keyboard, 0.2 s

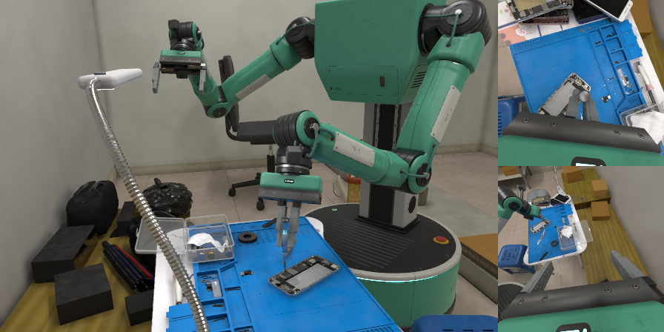R -190 82 1031, -1 68 -74, -100 -8 -5, 110. L 57 329 632, -15 89 -44, -95 -1 31, 9. Camera 410, -1 28 96, 100 3 0

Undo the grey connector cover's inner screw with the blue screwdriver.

L> d2 f1 s1 k1 e24 x8
